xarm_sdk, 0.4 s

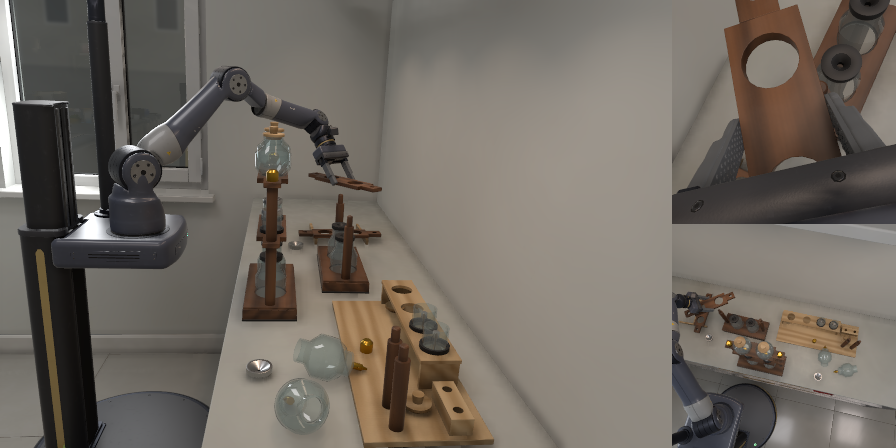R 651 218 1072, 40 -52 -76, -79 -61 0, 71. Base. Camera 434 -1408 1399, 12 95 -28, 99 -11 5
arm.set_servo_cartesian([651.3, 217.7, 1072.2, 179.7, -40.5, -52.1])
arm.set_gripper_position(549)
base.move(0.0, 0.0, 0.0)

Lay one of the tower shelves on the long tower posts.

arm.set_servo_cartesian([638.1, 149.8, 1086.4, 179.7, -40.5, -69.8])
arm.set_gripper_position(473)
